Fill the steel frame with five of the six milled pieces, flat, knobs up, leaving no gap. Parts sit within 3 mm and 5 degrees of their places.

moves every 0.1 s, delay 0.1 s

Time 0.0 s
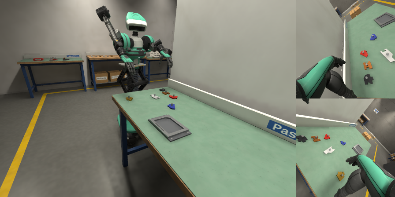C523 R463558529500600501575501434096t515488623i521606624m504606625r487607622l472604602e405446582 L540550571500600500425500566096t515512623i521394624m504394625r487393622l472396602e558527662

hold
B500499500
B499497501
B497494502
B496490502
B494487503
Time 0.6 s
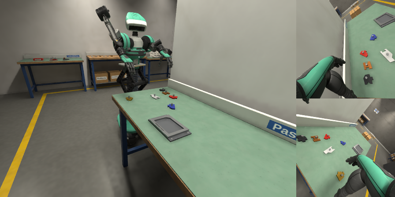C523 R463558528500600501575501434096t515488623i521606624m504606625r487607622l472604602e403446581 L539550571499600500425499566096t515512623i521394624m504394625r487393622l472396602e555527661

B493484504
B492481504
B491478504
B490475506
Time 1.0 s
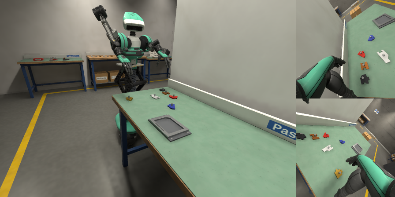C523 R457558525500600501576501435096t515488623i521606624m504606625r487607622l472604602e397446576 L533550568499600500424500565096t515512623i521394624m504394625r487393622l472396602e547527658

B489472507
B487470507
B486468507
B486465508
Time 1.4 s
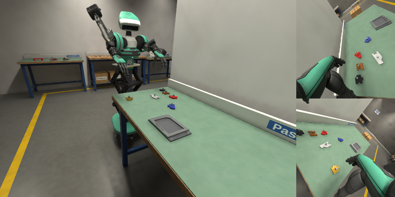C523 R448558519500600501577501437096t515488623i521606624m504606625r487607622l472604602e386446569 L523550563499600500423499564096t515512623i521394624m504394625r487393622l472396602e535527654

B485463508
B484461509
B483459509
B483457510
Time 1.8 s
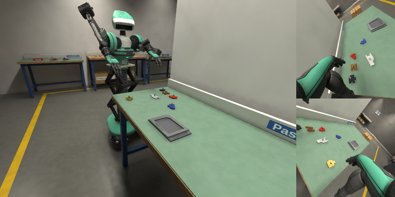C523 R436558510500600501579501439096t515488623i521606624m504606625r487607622l472604602e373446558 L510550557499600500421499562096t515512623i521394624m504394625r487393622l472396602e519527647

B482457510
B481456510
B481454510
B481453511
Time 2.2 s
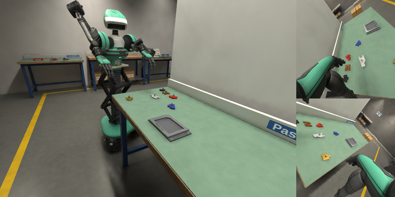C523 R422558500500600501581501441096t515488623i521606624m504606625r487607622l472604602e357446546 L495550549499600500419499559096t515512623i521394624m504394625r487393622l472396602e501527640

B481453511
B481453511
B481453511
B481453511
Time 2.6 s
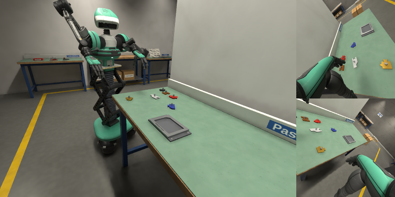C523 R408558489500600501583501444096t515488623i521606624m504606625r487607622l472604602e342446533 L479550540500600500417500556096t515512623i521394624m504394625r487393622l472396602e483527631

B481453510
B481454510
B481455510
B482456510
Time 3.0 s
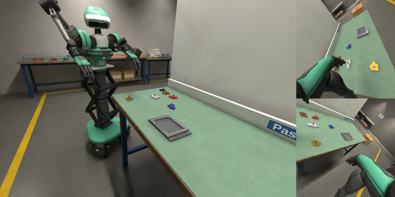C523 R394558477500600501584501446096t515488623i521606624m504606625r487607622l472604602e327446519 L463550531500600500416500554096t515512623i521394624m504394625r487393622l472396602e465527622

B482457510
B483459510
B484461509
B485463508
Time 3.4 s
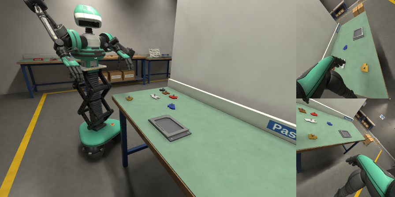C523 R382558466500600501586501449096t515488623i521606624m504606625r487607622l472604602e314446507 L450550522500600500414500551096t515512623i521394624m504394625r487393622l472396602e449527613

B485464508
B486466508
B487469507
B488472506
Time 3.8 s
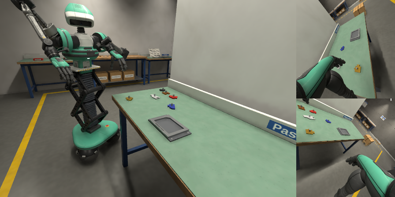C523 R372558457500600501587501451096t515488623i521606624m504606625r487607622l472604602e303446496 L439550514500600500413500549096t515512623i521394624m504394625r487393622l472396602e436527606

L501500501 B489474506
B491477506
B492480505
B493483504
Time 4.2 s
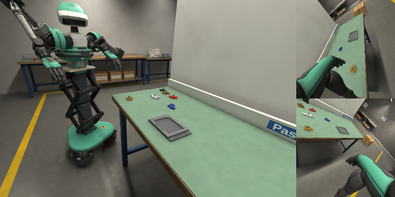C523 R365558450500600501588501452096t515488623i521606624m504606625r487607622l472604602e296447488 L431550509500600500412500548096t515512623i521394624m504394625r487393622l472396602e427527600

B494486503
B495490502
B497493501
B498496501
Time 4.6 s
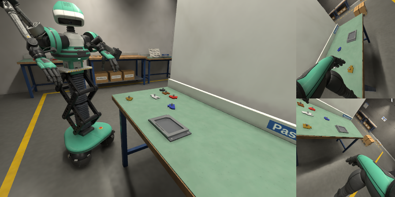C523 R362559447500600501588501453096t515488623i521606624m504606625r487607622l472604602e293447485 L427550506500600500412500547096t515512623i521394624m504394625r487393622l472396602e423527598

R501499501 B500497501
B503493503
B506484506
B510475510
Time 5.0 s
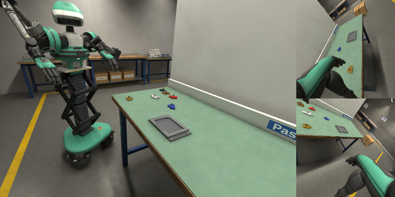C523 R362558446500600500589500454096t515488623i521606624m504606625r487607622l472604602e293446481 L427550505499600500411500546096t515512623i521394624m504394625r487393622l472396602e422527595

B513466513
B517458517
B520451519
B522446522
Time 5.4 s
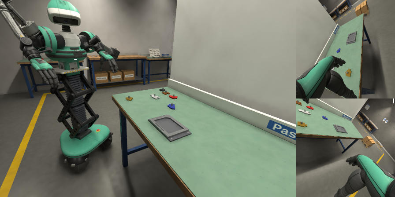C523 R366558430500600500591500458096t515488623i521606624m504606625r487607622l472604602e296446461 L428550492500600500409500542096t515512623i521394624m504394625r487393622l472396602e419527581

B523442523
B525439525
B526437525
B526436526
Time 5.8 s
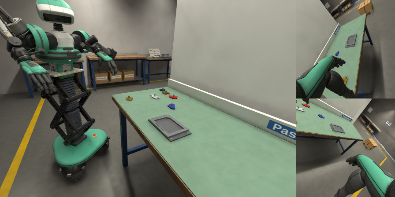C523 R375558406500600500593501464096t515488623i521606624m504606625r487607622l472604602e303446431 L432550472500600500407500536096t515512623i521394624m504394625r487393622l472396602e417527560

B526437525
B525439524
B523443522
B521448521
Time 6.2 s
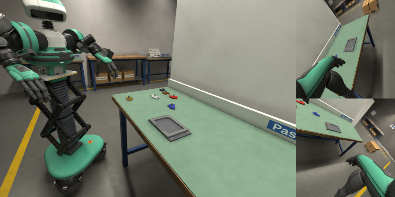C523 R386558380499600501596501471096t515488623i521606624m504606625r487607622l472604602e312446401 L438550450499600500404499529096t515512623i521394624m504394625r487393622l472396602e416527538

B518455518
B515462515
B512470512
B509478509
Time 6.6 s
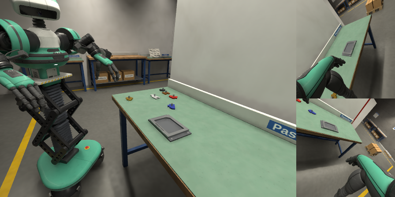C523 R394559363499600501597501476096t515488623i521606624m504606625r487607622l472604602e319446382 L443550436499600500403499524096t515512623i521394624m504394625r487393622l472396602e416527523

B505487505
hold
B504498502
B509495503
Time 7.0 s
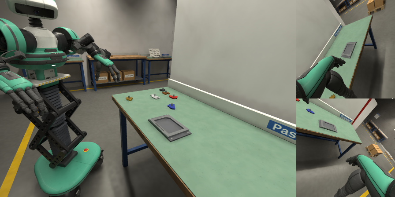C523 R396559359499600501597501478096t515488623i521606624m504606625r487607622l472604602e321446378 L444550432499600500403499523096t515512623i521394624m504394625r487393622l472396602e417527521

B514491505
B519487506
B524484507
B528481509
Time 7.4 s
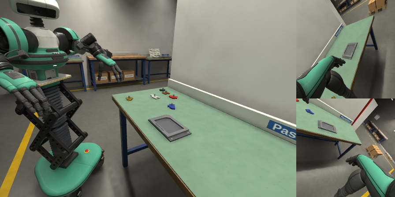C523 R404558355500600500598500479096t515488623i521606624m504606625r487607622l472604602e329446371 L450550429500600500402500521096t515512623i521394624m504394625r487393622l472396602e422527516

B531480511
B535478512
B538476512
B540474513
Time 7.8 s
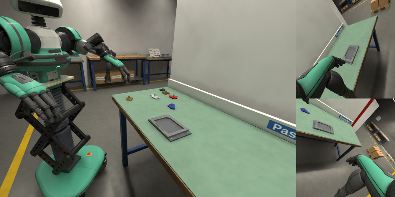C523 R419558346500600500598500482096t515488623i521606624m504606625r487607622l472604602e345446359 L463550422500600500402500518096t515512623i521394624m504394625r487393622l472396602e433527506

B541474513
B542473514
B543473514
B543473514
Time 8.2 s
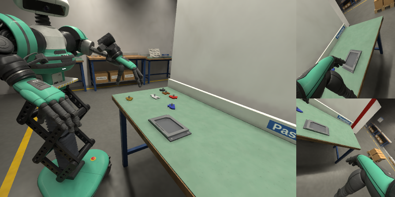C523 R440558334499600501599501486096t515488623i521606624m504606625r487607622l472604602e365446345 L481550412500600500401500514096t515512623i521394624m504394625r487393622l472396602e448527495

B541474513
B539475513
B537476512
B535478511
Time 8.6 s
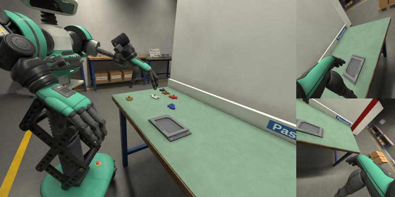C523 R461558324499600501600501490096t515488623i521606624m504606625r487607622l472604602e385446332 L499550403499600500400499510096t515512623i521394624m504394625r487393622l472396602e461527486

B531480510
B527482509
B522485508
B518489506
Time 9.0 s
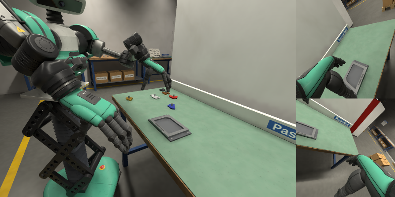C523 R477559317499600501600501493096t515488623i521606624m504606625r487607622l472604602e399446323 L512551397499600500400499507096t515512623i521394624m504394625r487393622l472396602e471527479

B513492504
B508495502
hold
hold
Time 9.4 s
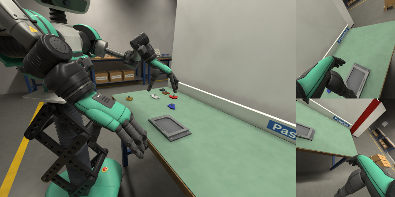C523 R483559315499600501600501494096t515488623i521606624m504606625r487607622l472604602e404446321 L517551395499600500400499506096t515512623i521394624m504394625r487393622l472396602e475527477

hold
Lm500502500
Li498500500m500519499r500511501l500502501
Li496500500m500544485r500542494l502524507
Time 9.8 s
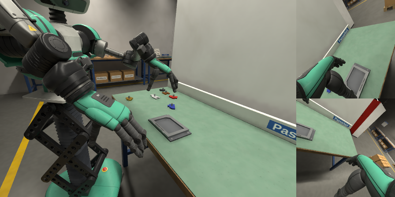C523 R482558315499600500600501494096t515488623i521606624m504606625r487607622l472604602e404446321 L516550395500600500400500506096t515512623i521394624m504395625r487393622l472396602e474527477

Li495500500m502555462r502564467l506554496
Lm502542456r503552448l507561468
Li498500500m502518468r502524456l504538454
Ll502512463
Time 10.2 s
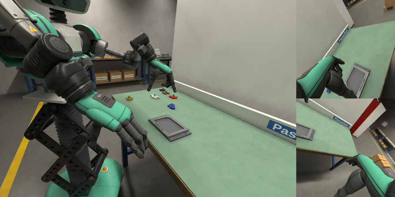C523 R482558315499600500600501494096t515488623i521606624m504606625r487607622l472604602e404446321 L517550395499600500400499506072t515512623i516396624m506455585r490460581l478458587e475527477

Lm500501494r500500495l500500483
Lm500500496r500499495l501500494
R500503500 L500503500r500499496e499508498
R500509500e502509500 L500510500e496523494
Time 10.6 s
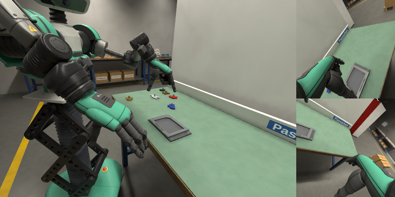C523 R482558315499600500600501494096t515488623i521606624m504606625r487607622l472604602e404447321 L517550395500600500400500506072t515512623i516395624m506456575r490460568l479461560e474529477

R500517500e503516501 L500518500e495537491
R501524500e502523499 L500524500500500501500e495543490
R501529500500500501500e501528495 L501529500e495546490
R500526500e500525497 L501526500e496541491
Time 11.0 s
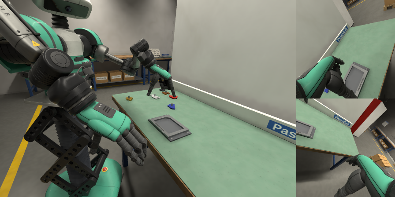C523 R482567315499600500600501494096t515488623i521606624m504606625r487607622l472604602e404457319 L517559395498600500400498506072t515512623i516395624m506456575r490460567l479461559e472546473

R499521500e500521501 L500521500e498535492
R499519501e500520502 L499520500e498534492
R499519501e500520502 L499519500e497534491
R500517500500500499500e500517505 L499516500e497534489
